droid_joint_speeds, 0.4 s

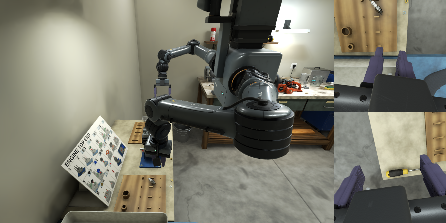R joints 120 71 -123 119 -71 17 48, 400 -325 302, 0 26 -97, 100 0 0, 94. L joints 108 71 -116 122 -70 9 39, 390 310 263, 0 -23 -97, -98 19 -5, 24. Torso joints 721. Base. Camera 354 832 772, 1 -89 -46, -100 -1 0

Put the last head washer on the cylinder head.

[0.00, 0.00, 0.00, 0.00, 0.00, 0.00, 0.00, 0.00, -0.36, -0.39, -0.27, 0.03, 0.38, -0.55, -0.70, 0.74, 0.000, 0.000, 0.000, 0.000]
